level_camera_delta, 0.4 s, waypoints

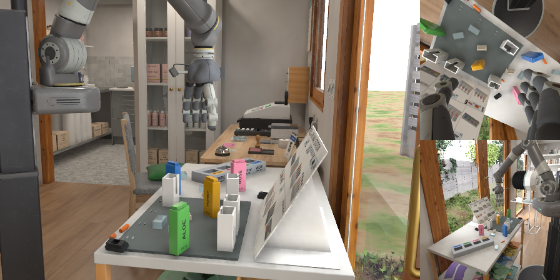R -19 149 1219, 0 100 0, -32 0 95, 136, tips 0 -81 176, 30 78 178, 0 78 178, -30 78 178. Base. Camera 438, 0 17 99, 100 -1 0

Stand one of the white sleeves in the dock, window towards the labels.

R514524443500549499473t500511500i500482499m500482499r500482500 B500500500
